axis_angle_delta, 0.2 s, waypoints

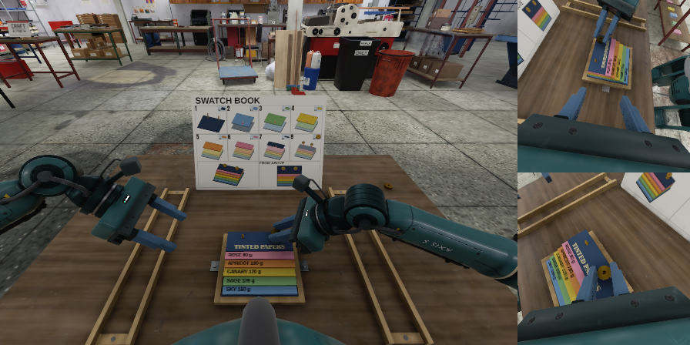R 391 -43 69, 25 64 -72, 93 -35 1, 24. L 356 172 127, 1 -71 -71, -100 0 -1, 62. Base. Head 0 39. Camera 115 0 477, 77 0 -64, 0 -100 0

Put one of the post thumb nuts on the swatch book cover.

right position: 0.0 0.0 0.0; gripper: 3.9
left position: 0.0 0.0 0.0
base: 0.0 0.0 0.0
